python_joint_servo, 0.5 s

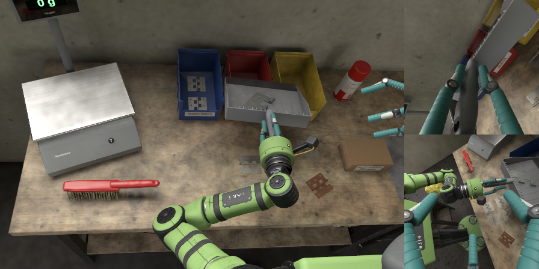R joints 82 41 -32 108 -64 89 -17, 404 -69 475, 6 80 -60, 99 0 11, 102. L joints 38 27 -57 136 -14 -88 -154, 516 62 263, 96 -12 -26, -24 -84 -49, 26. Torso joints 841. Camera 36 366 1039, 49 -12 -86, -6 -99 11
right.servo_j([1.436, 0.719, -0.563, 1.890, -1.121, 1.562, -0.296])
right.gripper.move(0.102)
left.servo_j([0.661, 0.477, -0.991, 2.378, -0.243, -1.542, -2.689])
left.gripper.move(0.026)
torso.move(0.841)

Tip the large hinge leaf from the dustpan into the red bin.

right.servo_j([1.433, 0.721, -0.562, 1.895, -1.120, 1.560, -0.295])
left.servo_j([1.121, 0.390, -0.894, 2.161, 0.401, -1.813, -2.698])
left.gripper.move(0.000)
torso.move(0.842)
